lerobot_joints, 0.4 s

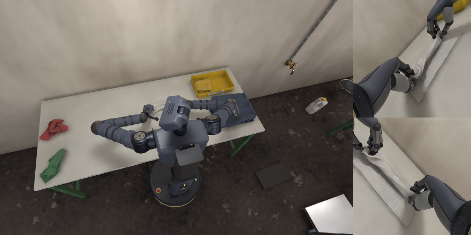R joints 52 51 -83 122 9 -51 66, 498 -100 829, 28 14 -95, 85 42 31, 3, tips 16 42 122, 21 60 125, 4 60 124, -12 55 122, -28 57 109. L joints 70 52 -107 127 1 -51 84, 468 101 828, 27 -14 -95, -84 44 -31, 2, tips 16 -42 123, 21 -59 125, 4 -59 126, -13 -53 122, -28 -55 109. Torso joints 661. Base. Camera -368 184 2170, 47 -18 -87, -28 -96 5
{"right_j1.pos": 52.0, "right_j2.pos": 51.0, "right_j3.pos": -82.5, "right_j4.pos": 122.3, "right_j5.pos": 9.2, "right_j6.pos": -50.7, "right_j7.pos": 66.1, "right_grip.pos": 3, "right_thumb_x.pos": 16.0, "right_thumb_y.pos": 42.3, "right_thumb_z.pos": 121.8, "right_index_x.pos": 21.0, "right_index_y.pos": 60.2, "right_index_z.pos": 125.5, "right_middle_x.pos": 3.8, "right_middle_y.pos": 59.5, "right_middle_z.pos": 123.9, "right_ring_x.pos": -12.4, "right_ring_y.pos": 55.5, "right_ring_z.pos": 121.7, "right_little_x.pos": -27.9, "right_little_y.pos": 57.4, "right_little_z.pos": 109.3, "left_j1.pos": 70.5, "left_j2.pos": 52.3, "left_j3.pos": -106.9, "left_j4.pos": 127.3, "left_j5.pos": 1.4, "left_j6.pos": -51.2, "left_j7.pos": 83.8, "left_grip.pos": 3, "left_thumb_x.pos": 16.2, "left_thumb_y.pos": -41.5, "left_thumb_z.pos": 122.7, "left_index_x.pos": 20.8, "left_index_y.pos": -58.9, "left_index_z.pos": 125.4, "left_middle_x.pos": 4.0, "left_middle_y.pos": -59.0, "left_middle_z.pos": 126.0, "left_ring_x.pos": -12.9, "left_ring_y.pos": -53.1, "left_ring_z.pos": 122.0, "left_little_x.pos": -27.5, "left_little_y.pos": -55.0, "left_little_z.pos": 109.2, "t1.pos": 661.3, "forward.pos": 0.0, "left.pos": 0.0, "turn_left.pos": 0.0}

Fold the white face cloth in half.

{"right_j1.pos": 52.5, "right_j2.pos": 50.6, "right_j3.pos": -82.6, "right_j4.pos": 121.5, "right_j5.pos": 10.2, "right_j6.pos": -50.5, "right_j7.pos": 65.7, "right_grip.pos": 0, "right_thumb_x.pos": 17.1, "right_thumb_y.pos": 50.9, "right_thumb_z.pos": 118.7, "right_index_x.pos": 20.4, "right_index_y.pos": 50.3, "right_index_z.pos": 122.1, "right_middle_x.pos": 3.9, "right_middle_y.pos": 58.3, "right_middle_z.pos": 123.6, "right_ring_x.pos": -12.4, "right_ring_y.pos": 55.4, "right_ring_z.pos": 121.7, "right_little_x.pos": -27.9, "right_little_y.pos": 57.3, "right_little_z.pos": 109.3, "left_j1.pos": 70.7, "left_j2.pos": 52.2, "left_j3.pos": -106.9, "left_j4.pos": 126.9, "left_j5.pos": 1.8, "left_j6.pos": -50.9, "left_j7.pos": 83.6, "left_grip.pos": 1, "left_thumb_x.pos": 16.8, "left_thumb_y.pos": -53.5, "left_thumb_z.pos": 118.3, "left_index_x.pos": 20.6, "left_index_y.pos": -49.4, "left_index_z.pos": 122.2, "left_middle_x.pos": 4.3, "left_middle_y.pos": -53.7, "left_middle_z.pos": 123.6, "left_ring_x.pos": -12.9, "left_ring_y.pos": -53.0, "left_ring_z.pos": 121.9, "left_little_x.pos": -27.5, "left_little_y.pos": -54.9, "left_little_z.pos": 109.2, "t1.pos": 661.3, "forward.pos": 0.1, "left.pos": 0.0, "turn_left.pos": 0.0}
